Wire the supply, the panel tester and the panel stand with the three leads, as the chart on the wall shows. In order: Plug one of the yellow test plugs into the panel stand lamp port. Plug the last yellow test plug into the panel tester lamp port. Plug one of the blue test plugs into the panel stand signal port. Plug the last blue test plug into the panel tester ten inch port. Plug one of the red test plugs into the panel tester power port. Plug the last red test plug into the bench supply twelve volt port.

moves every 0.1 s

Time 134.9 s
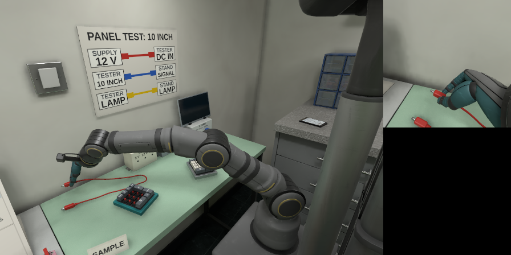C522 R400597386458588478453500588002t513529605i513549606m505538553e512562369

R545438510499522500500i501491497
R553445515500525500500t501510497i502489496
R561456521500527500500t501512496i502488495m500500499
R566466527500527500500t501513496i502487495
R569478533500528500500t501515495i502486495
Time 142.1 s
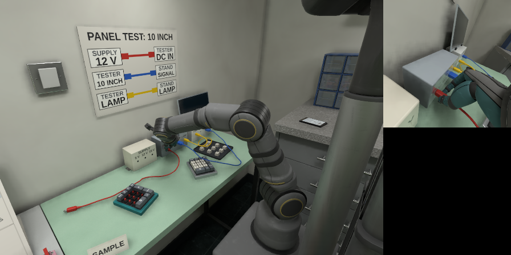C522 R471606448465589529564500577000t512531604i513549606m506537553e535544371

R490501504t504530485
hold
hold
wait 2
R495501502
R497501502
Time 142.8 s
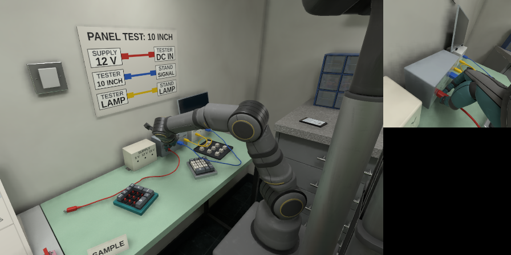C522 R470605449465589529564500577000t509532604i513550606m506537553e534544371

R499501502
R501501502
R502500502
R502500502
hold
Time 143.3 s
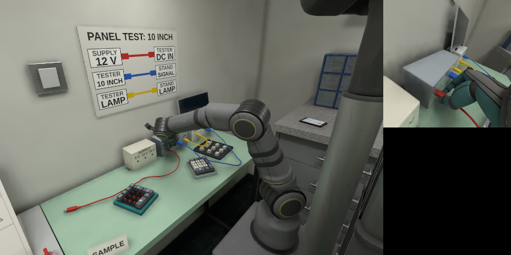C522 R471606449464589529563500578000t510531604i513549606m506537553e535543371

Ri507469483
hold
hold
hold
Rt502516494i503483493
Rt501500500i500499500
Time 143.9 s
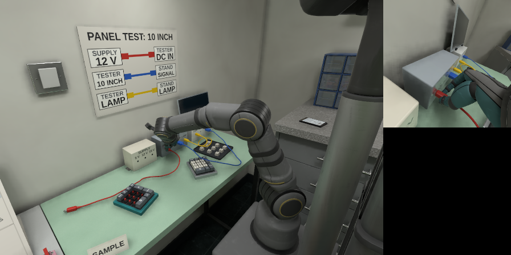C522 R471605449464589529563500578000t510530604i513549606m506537553e536543371

Rt500499500i500501500
Rt501499500i500502500
Rt501499500i500502500
Rt501498500i500503500
Rt501493499i499506499m500500502
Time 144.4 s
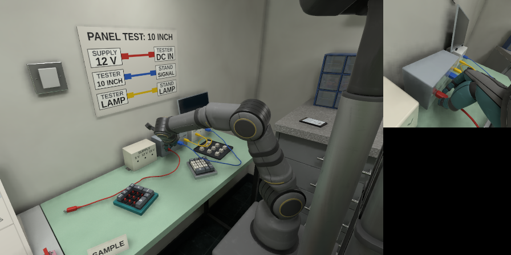C522 R471606449464589529563500578006t511527605i513553606m506537553e536543371

Rt502494499m500499506
Rt502496500i500503500
Rt501499500i500501500m500500503
Rm500500502
Rt500501500m500500502
hold
Rm500500502
hold
Rm500500502
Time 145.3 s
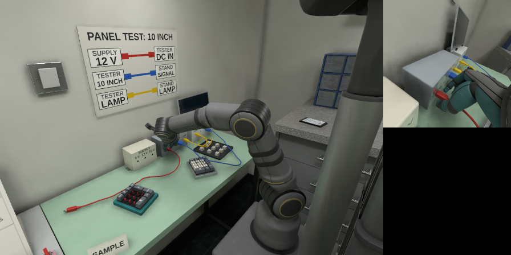C522 R471606449464589529563500578011t512522604i513557605m506536562e536543371

hold
hold
hold
R500500500
R500501500
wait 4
R504489497
R509478493
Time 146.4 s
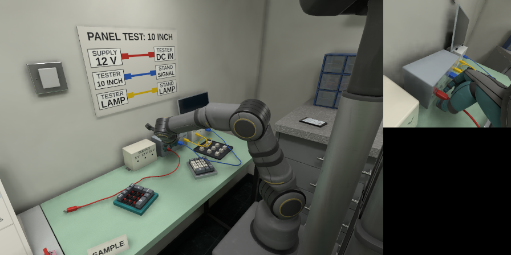C522 R471606449464589529563500578011t512522604i513557605m506536562e536543371

R513463487499497500500
R513454481499493500500
R501457470500487500500
R485467460500482500500t500498500i500501500
R469481452500478500500
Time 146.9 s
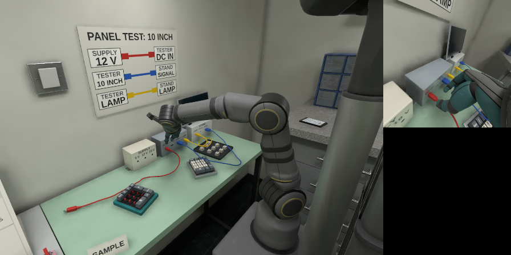C522 R473592440461589525554500584012t512522604i513557605m506536562e548539371

R458491449500476500500
R452498448500474500500
R450501448500474501500
R449503448500474501500
R449503448500474501500
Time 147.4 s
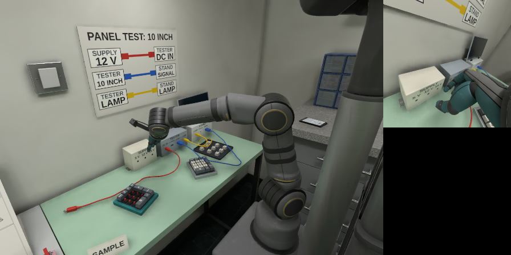C522 R456590421455589512525500597014t512521604i513558605m506536562e548539369

R449503447500474501500
R449503447500474501500
R449503448500474501500
R448504448500474501500
R448505448499474501500
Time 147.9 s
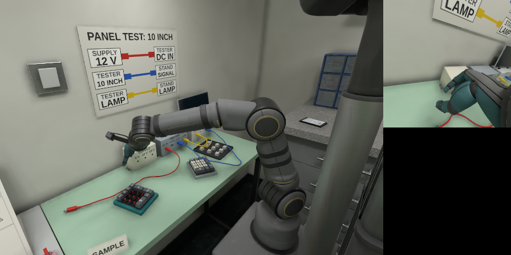C522 R437591400453588497492500600014t512521604i513558605m506536562e541541366

R449507449499474501500
R452512453499477501500
R457517457500480501500
R464523464500486501500
R471526471
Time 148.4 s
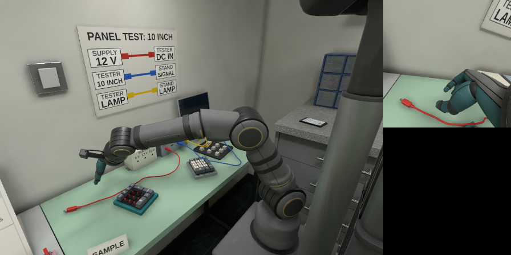C522 R420596381456588483464500593014t512521604i513558606m506536562e530546363

R479525479
R486521486
R492514492
hold
R499503499
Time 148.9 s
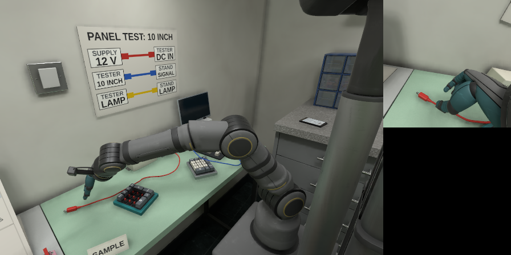C522 R414603375456588482462500592014t512521604i513558606m506536562e525550361

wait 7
R501499502
hold
hold
R500499501
hold
hold
